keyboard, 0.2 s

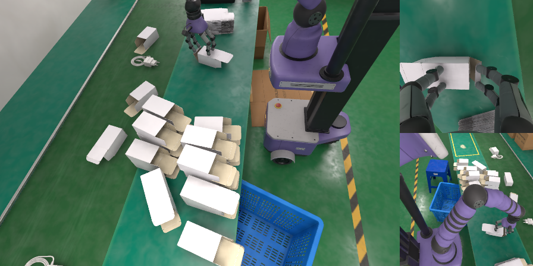R -73 641 871, 6 100 -3, -85 7 53, 61, tips 18 -50 147, 18 26 147, -18 26 146, -18 -50 146. Camera 1453, -10 84 54, 99 12 0

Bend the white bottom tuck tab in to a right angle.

> x8 index 0 -5 -1 middle 0 -3 0
